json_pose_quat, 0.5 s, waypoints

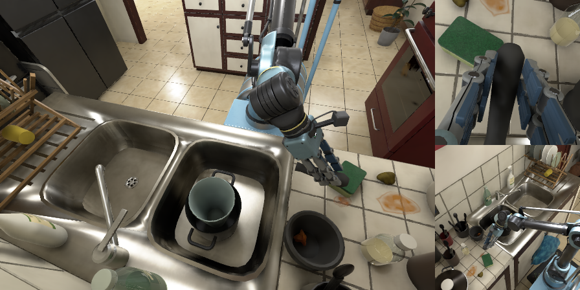R 738 220 932, 10 67 -74, 99 -13 1, 32. Camera 1053 63 1385, -56 -25 -79, -32 94 -7
{"arm": {"position": [0.738, 0.220, 0.932], "rotation": [0.235, -0.701, -0.615, -0.274], "gripper": 0.032}}

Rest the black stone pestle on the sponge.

{"arm": {"position": [0.736, 0.225, 0.946], "rotation": [0.233, -0.711, -0.601, -0.280], "gripper": 0.010}}
